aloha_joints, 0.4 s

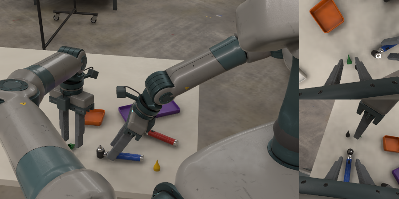R joints 95 26 -115 103 -109 39 32, 652 0 833, 29 41 -86, 82 -57 0, 46. L joints 87 9 -101 52 93 -85 -15, 752 94 830, -6 9 -99, -85 -52 0, 42. Torso joints 663. Camera -202 350 1599, 74 -40 -54, -46 -89 2
[1.522, 0.154, -1.763, 0.910, 1.627, -1.485, -0.262, 0.33, 1.651, 0.447, -2.016, 1.796, -1.895, 0.679, 0.558, 0.36, 0.663]

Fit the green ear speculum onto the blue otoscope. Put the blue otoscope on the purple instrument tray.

[1.499, 0.152, -1.765, 0.905, 1.610, -1.465, -0.261, 0.33, 1.618, 0.443, -2.018, 1.783, -1.936, 0.669, 0.572, 0.36, 0.663]
